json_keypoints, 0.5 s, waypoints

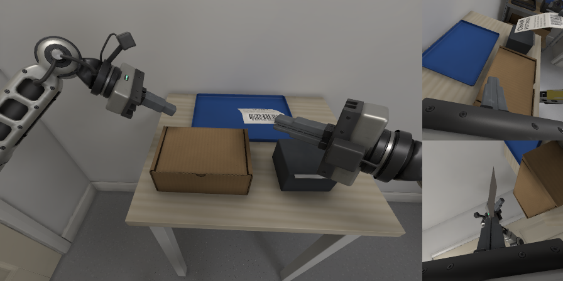R 375 -107 216, 55 82 -12, -22 1 -98, 0. L 480 111 160, 16 -77 -61, -98 -19 -2, 0. Base. Head 2 46. Camera 120 3 436, 69 3 -72, 4 -100 0
{"right": {"points": [308.4, -205.6, 230.6, 377.2, -106.8, 226.3, 372.8, -106.7, 206.6]}, "left": {"points": [460.2, 204.0, 233.1, 470.0, 109.3, 159.4, 489.6, 113.1, 159.8]}, "base": [0.0, 0.0, 0.000], "head": [0.039, 0.806]}

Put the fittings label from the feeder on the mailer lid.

{"right": {"points": [316.4, -169.3, 239.7, 385.5, -71.2, 229.8, 379.7, -71.1, 210.6]}, "left": {"points": [460.2, 204.1, 233.1, 470.0, 109.4, 159.4, 489.6, 113.2, 159.7]}, "base": [0.1, 0.0, 0.000]}
